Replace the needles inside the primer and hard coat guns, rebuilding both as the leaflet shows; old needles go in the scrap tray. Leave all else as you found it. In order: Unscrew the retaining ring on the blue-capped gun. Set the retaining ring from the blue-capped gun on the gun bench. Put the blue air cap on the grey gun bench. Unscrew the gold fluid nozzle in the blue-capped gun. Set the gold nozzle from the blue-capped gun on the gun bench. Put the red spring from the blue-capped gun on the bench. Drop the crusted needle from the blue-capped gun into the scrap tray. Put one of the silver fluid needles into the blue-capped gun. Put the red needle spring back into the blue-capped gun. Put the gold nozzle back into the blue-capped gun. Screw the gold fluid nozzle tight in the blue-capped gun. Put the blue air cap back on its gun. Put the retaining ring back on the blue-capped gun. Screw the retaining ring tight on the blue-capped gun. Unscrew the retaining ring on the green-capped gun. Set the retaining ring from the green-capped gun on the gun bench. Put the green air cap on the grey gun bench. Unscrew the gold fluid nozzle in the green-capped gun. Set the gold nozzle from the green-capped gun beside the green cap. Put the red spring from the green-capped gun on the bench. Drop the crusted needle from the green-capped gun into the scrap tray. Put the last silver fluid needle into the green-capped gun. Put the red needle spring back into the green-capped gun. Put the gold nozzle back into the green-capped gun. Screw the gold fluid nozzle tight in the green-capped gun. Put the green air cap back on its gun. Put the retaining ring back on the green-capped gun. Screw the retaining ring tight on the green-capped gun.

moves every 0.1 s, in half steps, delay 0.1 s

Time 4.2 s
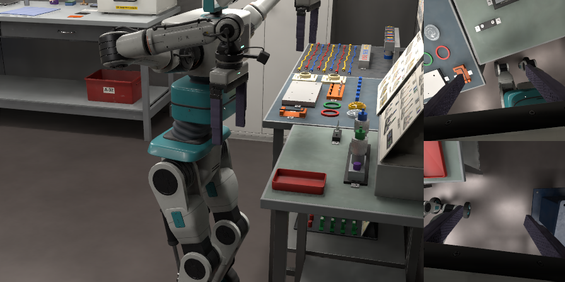C522 R511638597500600500456500410128e441587617 L582616750500600500456500410128e581563824

hold
B499500496
B497500487
B493500475
B489500462
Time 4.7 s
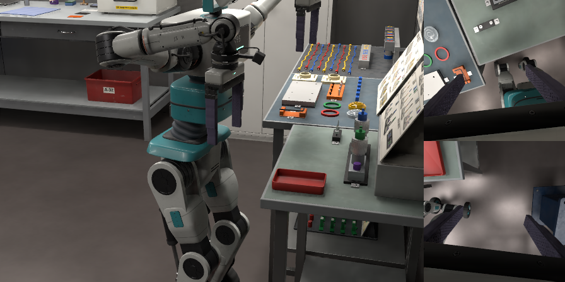C522 R505638597500600500453500412128e435587620 L581617747500600500453500412128e583563821

R496500499 L498498499 B487501450
B485501441
R498500500 B482501434
B481501429
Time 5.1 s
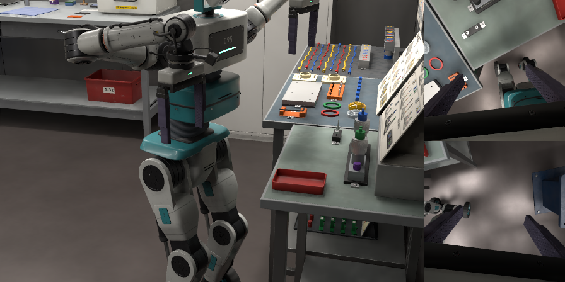C522 R473638600500600500438500421128e408588634 L574616734499600500438500422128e589563806

L498500500 B480501426
B480501425
B481502427
B482502431
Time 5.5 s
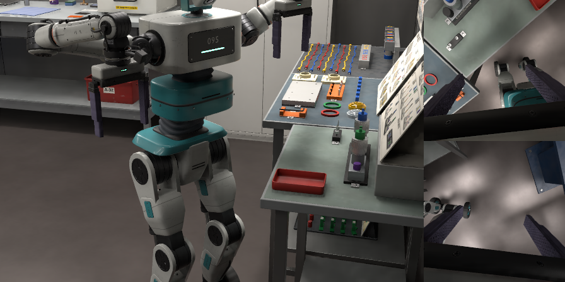C522 R433638612500600500422500437128e378588660 L562616719500600500422500438128e593563787

B483501437
B485500445
B488500455
B491501467
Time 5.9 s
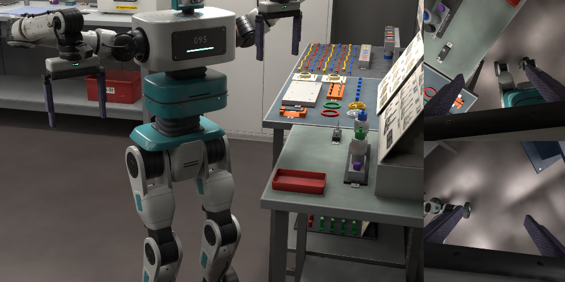C522 R406638627500600500412500452128e359588683 L551616711500600500412500452128e593563772

R504500499 B495501479
L502500501
hold
R501500498
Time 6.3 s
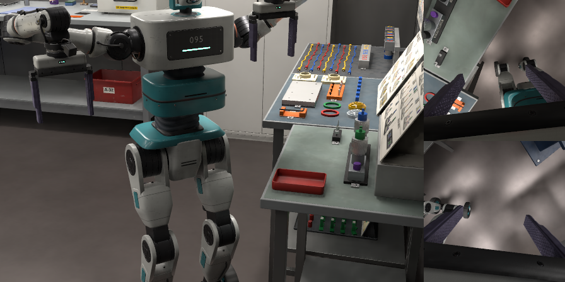C522 R401638630500600500411500455128e357588689 L549616709500600500411500455128e593563769

hold
hold
hold
L524504498500510500460
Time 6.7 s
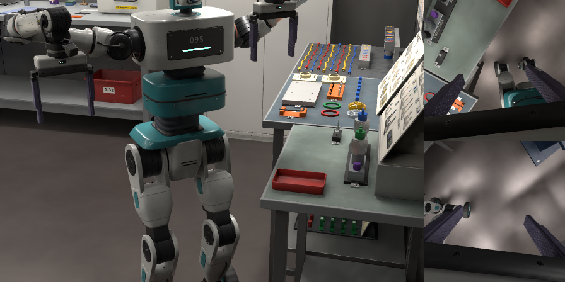C522 R401638630500600500411500455128e357587688 L549616709500600500411500455128e593563769

L548510496500520500460
L568518493500528500460
L578524490500534500500
L580526492500536498460
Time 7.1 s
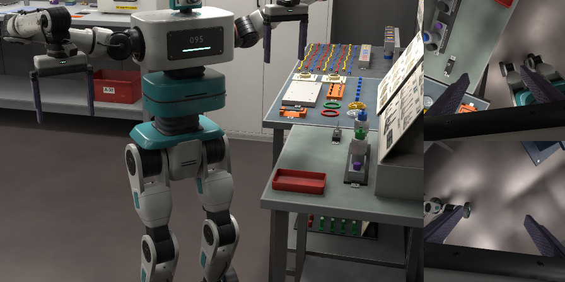C522 R401638630500600500411500455128e357587688 L562620708499600500403499474088e598571771

L580526492500534498476e519534518
L580528492500534498500e515530517
L580530492500536498500e514530515
L580530492500536498500
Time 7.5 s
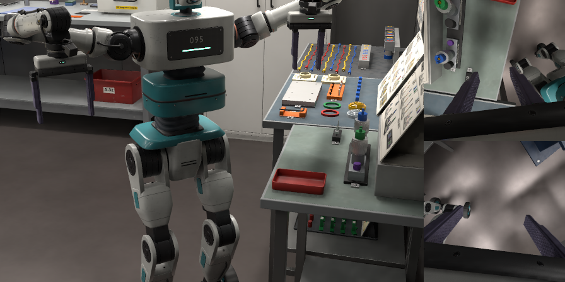C522 R401638630500600500411500455128e357587688 L580626706499600500400499501064e602578775

L582528491500534498500
L580528492500534498500
L580530490500536498500
L580530490500536498500
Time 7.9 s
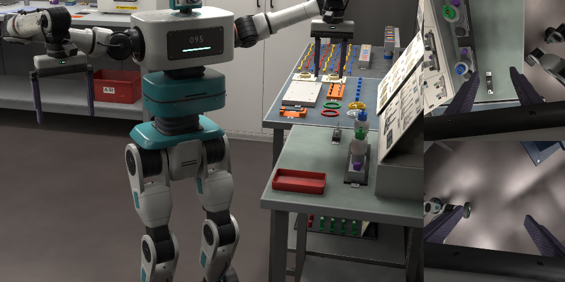C522 R401638630500600500411500455128e357587688 L598633704499600500404499527064e605584776

L580530492500536498500
L580530492500536498500e503510495
L578528490500534498500e500504494
L566524491498530499500
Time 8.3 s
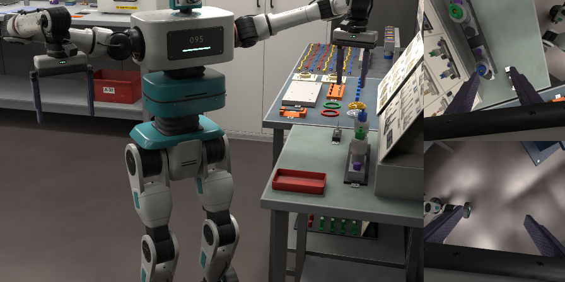C522 R401638630500600500411500455128e357587688 L615639703499600501414499551064e605587775

L552520493498524499500
L530512495
L510502498500504498500
hold
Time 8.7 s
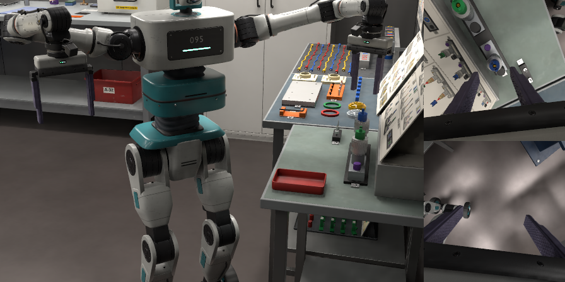C522 R401638630500600500411500455128e357587688 L623642702499600500421499561064e606588773

hold
L501512504
L501528506
L501552506
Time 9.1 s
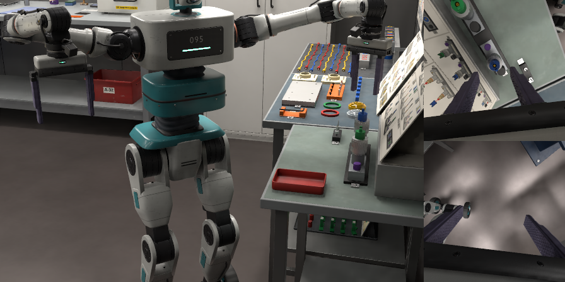C522 R401638630500600500411500455128e357587688 L623645702500600500421500561064e606590774

L500570502500500498500
L500582500
L500582498
L500576500e503518503
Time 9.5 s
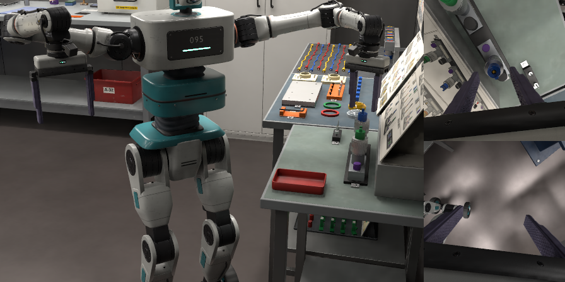C522 R401638630500600500411500455128e357587688 L623661702501600500421500561064e607596776

L500568500e502512500
L500548500
L500528500
L500512500
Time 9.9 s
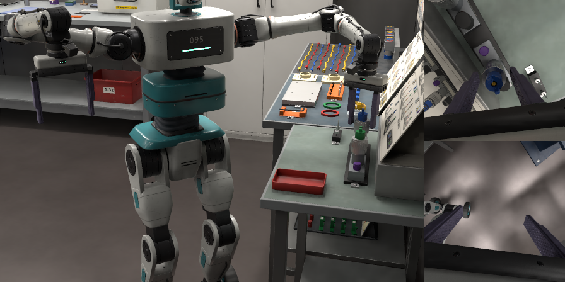C522 R401638630500600500411500455128e357587688 L623672702500600500421500561064e608598776

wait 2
L500500500500500500460
L500500500500500500460
L500500500500500500460
hold
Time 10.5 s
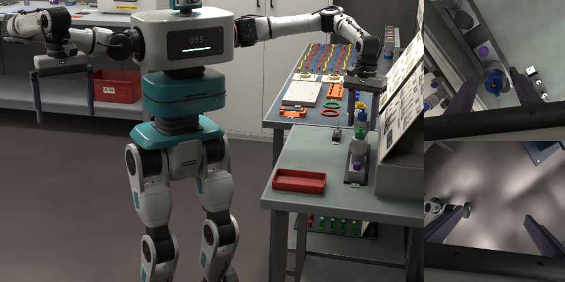C522 R401638630500600500411500455128e357587688 L623673703501600500420501561058e608598776

L500500500500500500460
L498500500500500500490
L498500500500500502490
L498500500500500502490
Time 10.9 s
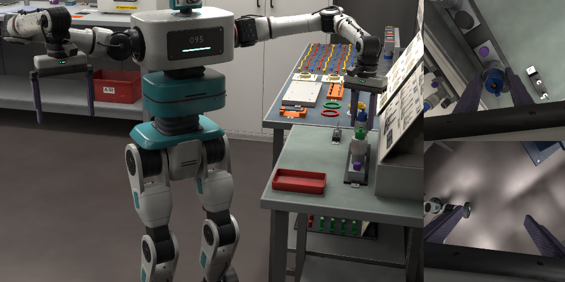C522 R401638630500600500411500455128e357587688 L623673702500600500420500561046e608598776

hold
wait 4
L498500500500456500500
L498500500500414500500
L498500500500396500500e500496498
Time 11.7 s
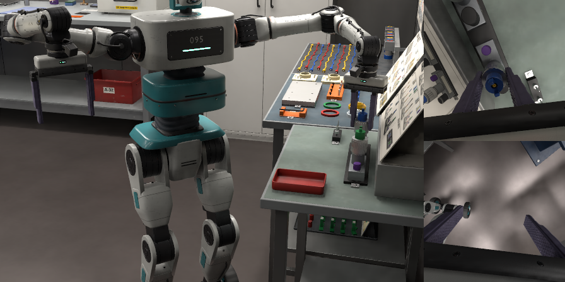C522 R401638630500600500411500455128e357587688 L623673702501600500406501534046e608598776

L498500500500394500500
L500500500500396500500
L500500500500396500500e499494502
L500500500498396500500
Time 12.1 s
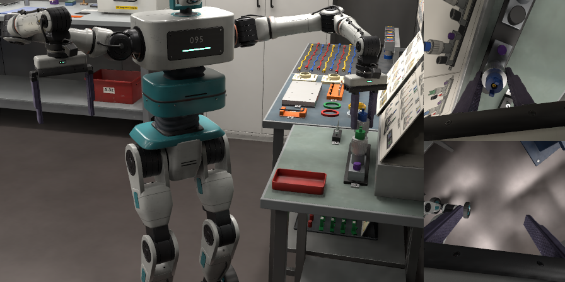C522 R401638630500600500411500455128e357587688 L623673702501600500410501457046e608597775

L500500500498396500500
L500500500498396500500
L500500500498398500500e499492502
L500500500498398500500
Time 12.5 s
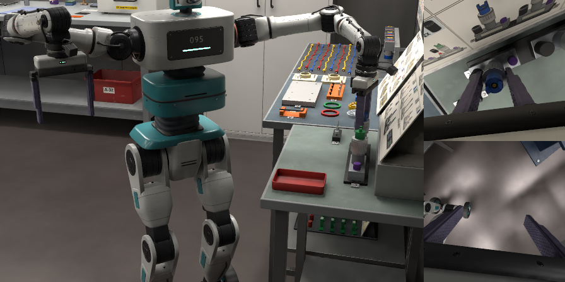C522 R401638630500600500411500455128e357587688 L623673702500600500466500406046e607597775

L500500500498396500500
L500500500498396500500
L500500500498398500500e499494504
L500500500498398500500
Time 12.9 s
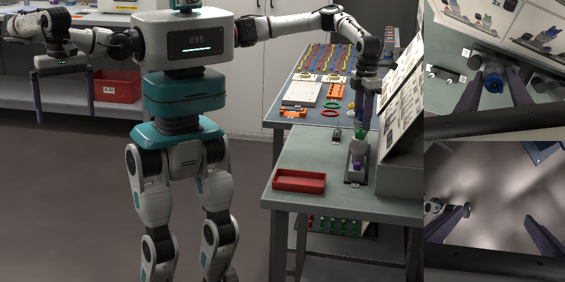C522 R401638630500600500411500455128e357587688 L623673702500600500542500409046e607596775

L500500500500398498500
L500500500500398498500
L500500500498404499510e499494504
L500500500500440498500
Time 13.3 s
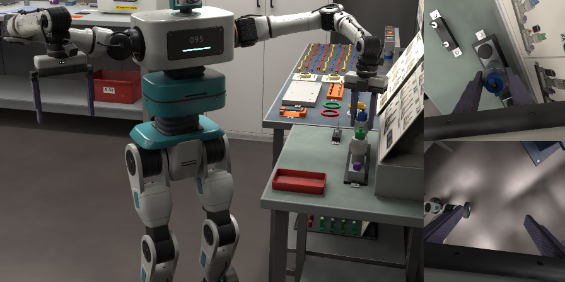C522 R401638630500600500411500455128e357587688 L623673702500600500593500462046e607595775

L500500500500478500500
hold
hold
hold
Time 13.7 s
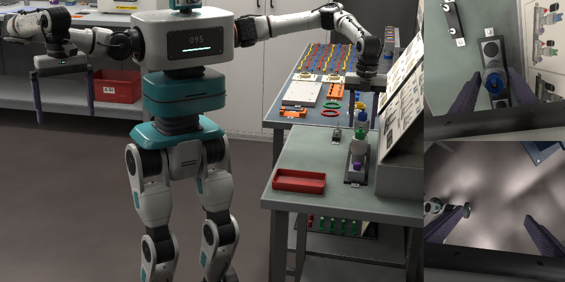C522 R401638630500600500411500455128e357587688 L623673703500600500596500472056e607595775

L500500500500508498500
L500500500500548500500
L500498500500588500500
L500500500500606500500
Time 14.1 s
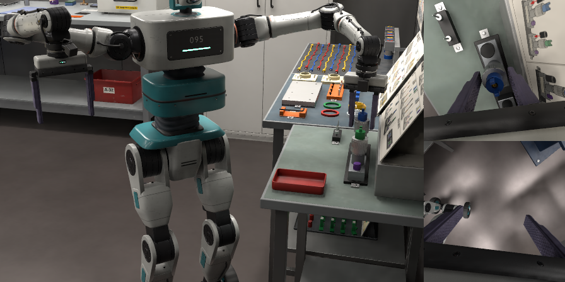C522 R401638630500600500411500455128e357587688 L623673702500600500581500441056e607596775

L500502500500610500500e500500500
L500500500500610500500
L500498500500610500500
L500500500502612500500
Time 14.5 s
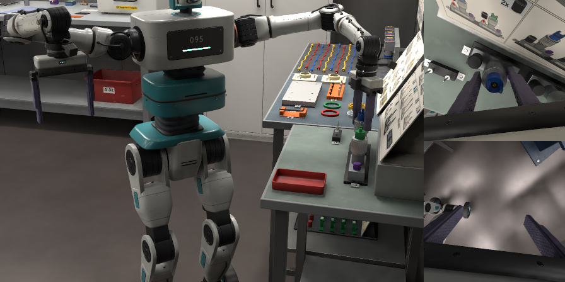C522 R401638630500600500411500455128e357587688 L623673702500600500511500401056e608597776

L500500500502612500500e500500498
L500500500500610500500
L500500500500610500500
L500502500500610500500e500500500
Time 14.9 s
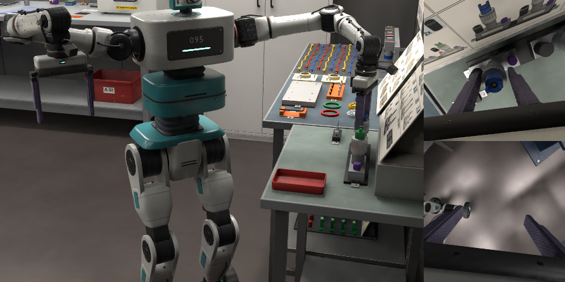C522 R401638630500600500411500455128e357587688 L623673703500600500433500426056e608598776

L500500500500610500500
L500498500500610500500
L500500500502610500500
L500500500500610498500e500498500
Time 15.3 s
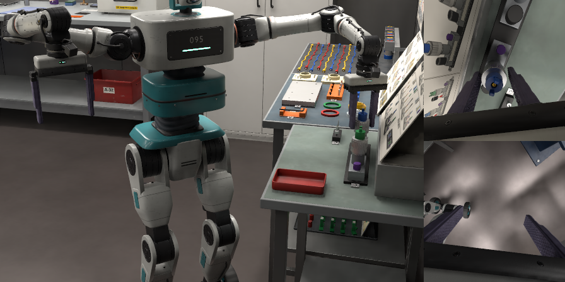C522 R401638630500600500411500455128e357587688 L623673703500600500400500500056e608598776

L500500500500610498500
L500500500500610500500
L500502500502610500500
L500500500500610500500e500500500
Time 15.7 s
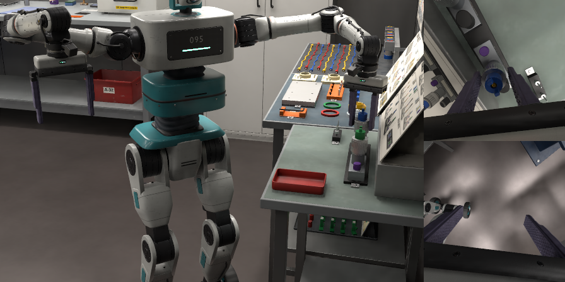C522 R401638630500600500411500455128e357587688 L623673702500600500433500574056e608599776

L500500500500612500500
L500500500500612500500
L500500500500610500500e500500500
L500500500500610500500
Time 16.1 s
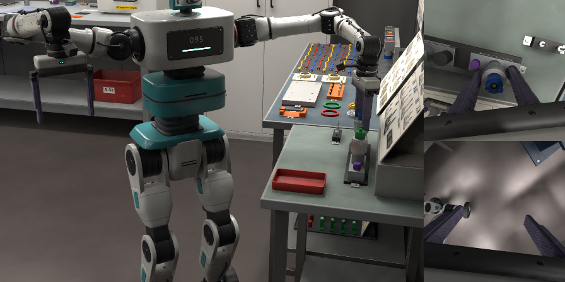C522 R401638630500600500411500455128e357587688 L623673703500600500510500599056e608599776

L500498498500610500500
L500500500500610500500e500502500
L500500500500602500500
L500500500500564500500
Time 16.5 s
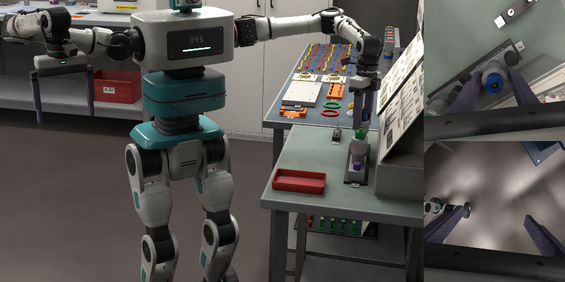C522 R401638630500600500411500455128e357587688 L623673702500600500579500561056e608599776

L500500500500522500500
L500500500
L500500500500500500460
L500500500500500500460
L500500500500500500460
hold
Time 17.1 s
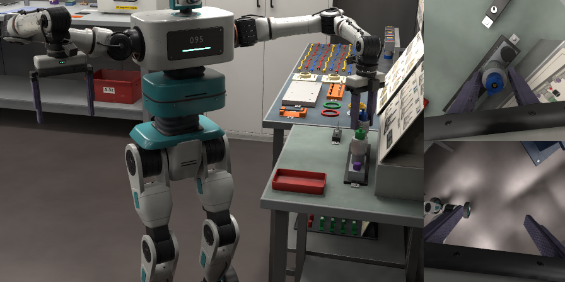C522 R401638630500600500411500455128e357587688 L623673702500600500585500553056e608600776

L500500500500500500460
L500500500500500500490
L500500500500500500490
L500500500500500500490
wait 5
L500500500500454500500
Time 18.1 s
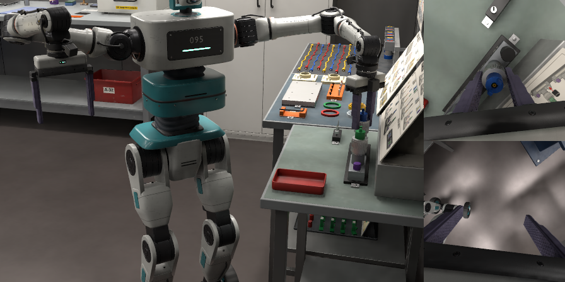C522 R401638630500600500411500455128e357587688 L623673703500600500585500553046e608600776

L500500500500406500500e500494498
L500500500498390500500
L500500500498390500500
L500500500500390500500e500496498
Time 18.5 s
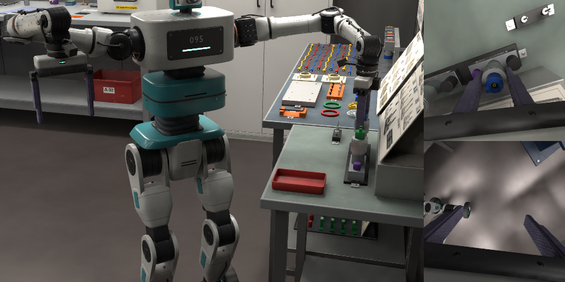C522 R401638630500600500411500455128e357587688 L623673702500600500525500597046e608599776

L500500500500390500500
L500500500498390500500
L500500500500388500500e499494502
L500500500500388500500
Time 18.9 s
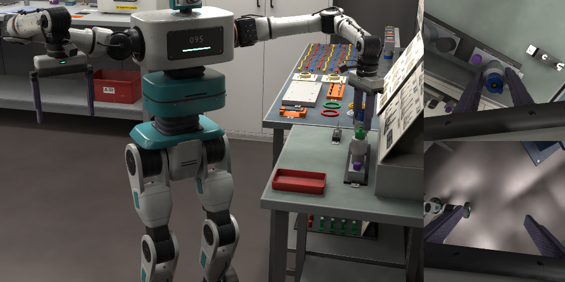C522 R401638630500600500411500455128e357587688 L623673702500600500445500584046e608598775

L500500500500390498500
L500500500500390498500
L500500500500390500500e499494502
L500500500500390498500
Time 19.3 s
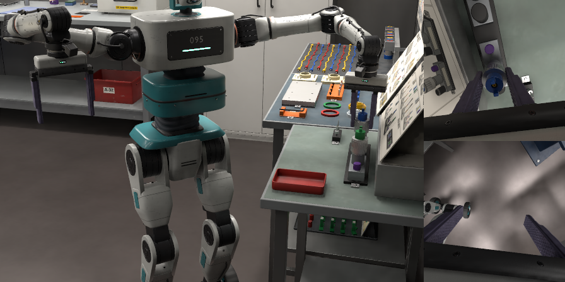C522 R401638630500600500411500455128e357587688 L623673702500600500401500515046e608598775

L500500500500390498500
L500500500500388500500e499496504
L500500500500388500500
L500500500500390498500
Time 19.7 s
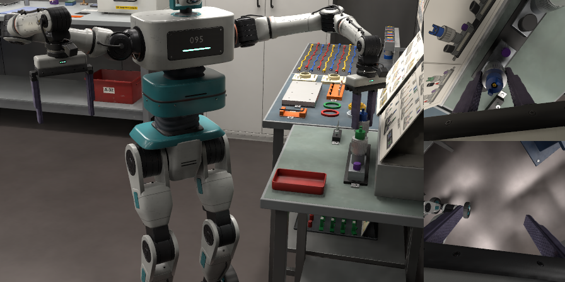C522 R401638630500600500411500455128e357587688 L623673702500600500423500437046e608597775

L500500500500390498500e499494502
L500500500500390500500
L500500500500390500500
L500500500500390500500e500496498
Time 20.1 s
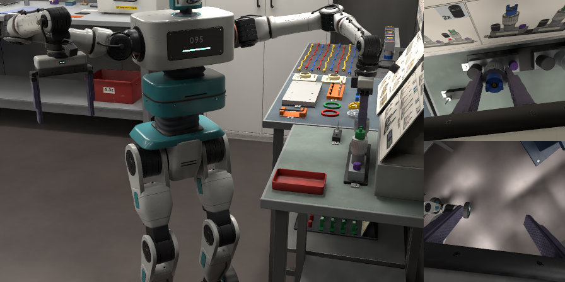C522 R401638630500600500411500455128e357587688 L623672702500600500495500400046e607597775

L500500500500388500500
L500500500500388500500
L500500500500390500500e499494502
L500500500500390500500
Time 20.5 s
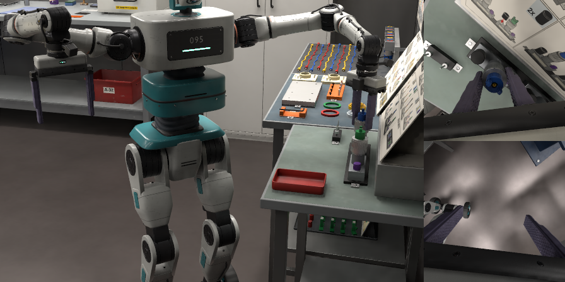C522 R401638630500600500411500455128e357587688 L623672702500600500571500429046e607596775

L500500500500396500510
L500500500500436500500
L500500500500478500500
hold
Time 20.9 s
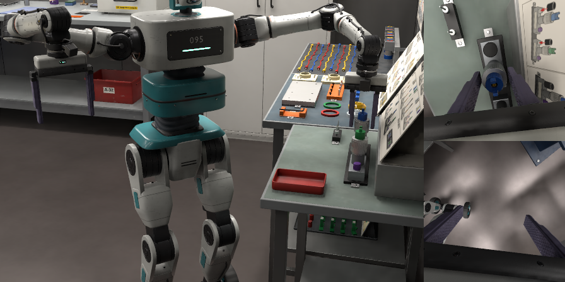C522 R401638630500600500411500455128e357587688 L623672702500600500596500471056e607596775

L500500500500508500500
L500500500500546500500e500496498
L500500500500588500500
L500500498500608500500
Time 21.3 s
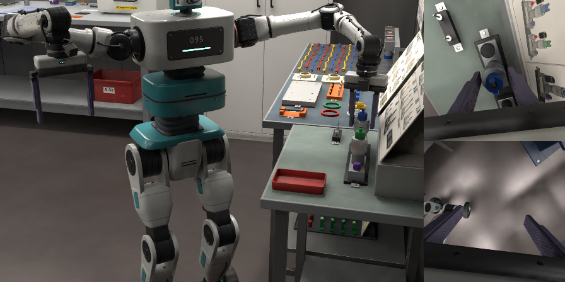C522 R401638630500600500411500455128e357587688 L623672702500600500581500441056e607595775

L500500500500610500500e500500500
L500500500500610500500
L500500500500610500500
L500502502500610500500
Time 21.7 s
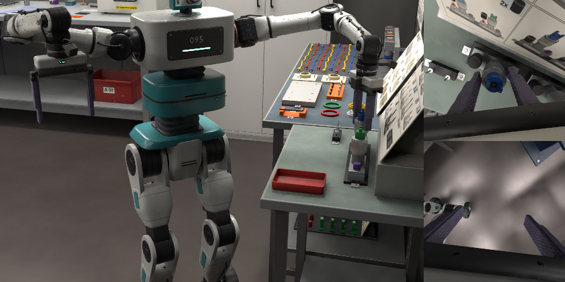C522 R401638630500600500411500455128e357587688 L623672702500600500511500401056e607596775

L502500500500610500500e500500500
L500500500500612500500
L500498498500612500500
L500500500502610500500e500500498
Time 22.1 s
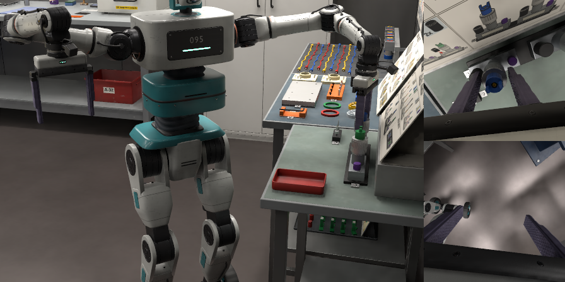C522 R401638630500600500411500455128e357587688 L623672702500600500433500426056e608597776

L500500500501610498500
L500500500500610498500
L500502502500610500500
L500500500500610500500e500498500
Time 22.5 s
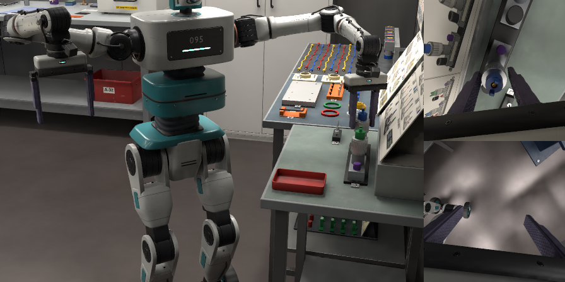C522 R401638630500600500411500455128e357587688 L623673702500600500400500500056e608598776

L500500500500610500500
L500498498500610500500
L500500500502610500500
L500500500500610500500e500498498
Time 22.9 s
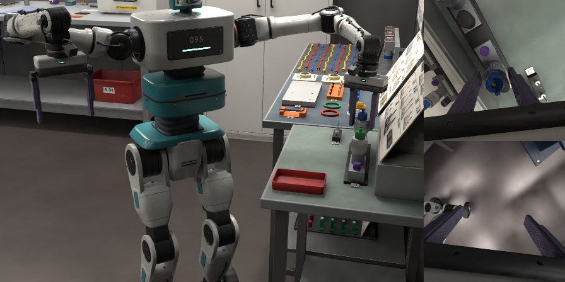C522 R401638630500600500411500455128e357587688 L623672702500600500433500574056e608599776

L500500500500610500500
L500500500500612498500
L500500500500612498500
L500500500500610500500e500498500
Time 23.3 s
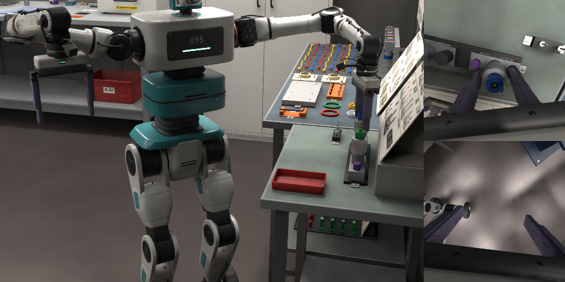C522 R401638630500600500411500455128e357587688 L623672702501600500510500599056e608599776

L500500500500610500500
L500500500500610500500
L500502500500602500500
L500500500500564500500
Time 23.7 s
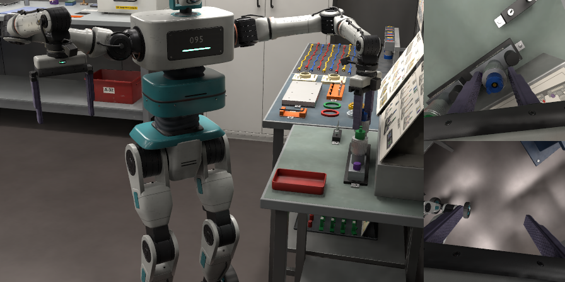C522 R401638630500600500411500455128e357587688 L623673702500600500579500561056e608600776

hold
hold
L500500500500500500460
L500500500500500500460
